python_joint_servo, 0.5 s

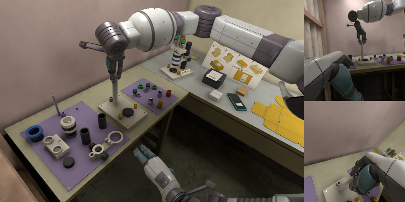R joints 119 37 -94 100 63 -112 132, 768 -199 185, 1 1 -100, 29 -96 -1, 17, tips 22 37 153, 35 77 154, 9 73 155. L joints 1 12 -12 141 28 -42 9, 458 18 30, 32 -60 -74, -89 9 -46, 119, tips 21 14 152, 30 -130 154, 6 -130 154. Torso joints 419. Base. Camera 402 366 636, 22 -72 -65, -91 -39 13
right.servo_j([2.076, 0.647, -1.635, 1.743, 1.093, -1.954, 2.300])
right.gripper.move(0.017)
right.move_thumb(0.022, 0.037, 0.153)
right.move_index(0.035, 0.077, 0.154)
right.move_middle(0.009, 0.073, 0.155)
left.servo_j([0.013, 0.213, -0.203, 2.463, 0.495, -0.739, 0.164])
left.gripper.move(0.119)
left.move_thumb(0.021, 0.014, 0.152)
left.move_index(0.030, -0.130, 0.154)
left.move_middle(0.006, -0.130, 0.154)
torso.move(0.419)
base.move(0.000, 0.000, 0.000)

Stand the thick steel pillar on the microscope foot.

right.servo_j([2.140, 0.823, -1.721, 1.930, 0.929, -1.502, 1.677])
right.gripper.move(0.031)
right.move_thumb(0.022, 0.033, 0.153)
right.move_index(0.034, 0.082, 0.154)
right.move_middle(0.009, 0.086, 0.154)
left.servo_j([0.012, 0.213, -0.203, 2.462, 0.495, -0.738, 0.164])
left.move_thumb(0.021, 0.013, 0.152)
